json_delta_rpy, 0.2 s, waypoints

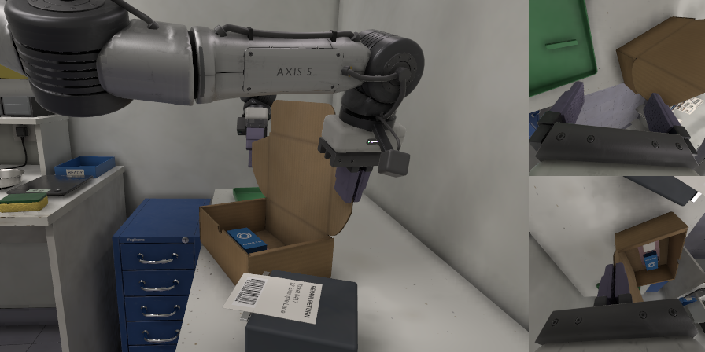R 683 -156 950, -11 26 -96, -92 -39 0, 3. L 500 163 933, 6 -57 -82, 9 -82 57, 94. Base. Camera 621 -644 1084, -12 96 -24, 99 13 3

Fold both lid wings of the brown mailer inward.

{"right": {"position": {"x": -12.3, "y": -4.0, "z": 1.0}, "rotation": {"roll": -0.5, "pitch": 0.1, "yaw": -15.5}, "grip": 0.04}, "left": {"position": {"x": -7.6, "y": -7.6, "z": 0.0}, "rotation": {"roll": 0.0, "pitch": 0.0, "yaw": -0.1}}}
